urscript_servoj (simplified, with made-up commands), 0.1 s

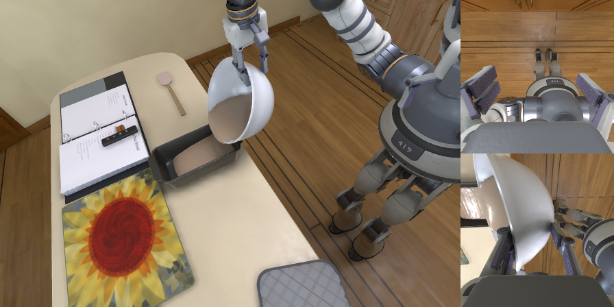R joints 161 17 33 45 -32 -116 100, 414 -271 252, -10 -1 -99, -99 1 10, 46. L joints 170 22 74 80 -30 -111 62, 265 96 291, 0 0 -100, 0 -100 0, 120. Torso joints 421. Camera 660 226 656, -16 -58 -80, -89 43 -13
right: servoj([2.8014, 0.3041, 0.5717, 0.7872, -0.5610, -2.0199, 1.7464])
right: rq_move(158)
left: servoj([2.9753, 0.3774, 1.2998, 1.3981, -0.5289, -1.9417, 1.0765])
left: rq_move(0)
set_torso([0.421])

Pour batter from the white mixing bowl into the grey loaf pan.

right: servoj([2.8117, 0.3050, 0.5733, 0.7920, -0.5626, -2.0119, 1.7490])
right: rq_move(160)
left: servoj([2.9746, 0.3803, 1.2993, 1.4031, -0.5283, -1.9396, 1.0774])
